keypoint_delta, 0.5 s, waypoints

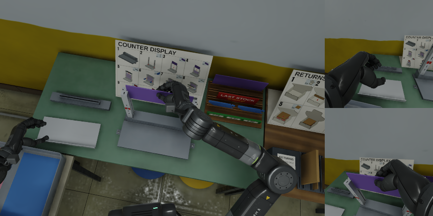R 6 836 391, -65 70 28, 26 -15 96, 0, tips 16 40 124, 22 55 126, 4 54 125, -12 63 122, -28 65 110. L -429 927 273, 55 75 37, 28 24 -93, 37, tips 15 -21 125, 21 -73 125, 4 -73 125, -12 -73 122, -28 -76 109. Base. Camera 1163, 2 93 37, 100 -2 0

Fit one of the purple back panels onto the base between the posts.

R500627501499500499499500499t501511495i499493497m501496498r500500500l500500500 L500500500501502496499499505t500500500i500500499m500500500r500500500l500500500 B500500500
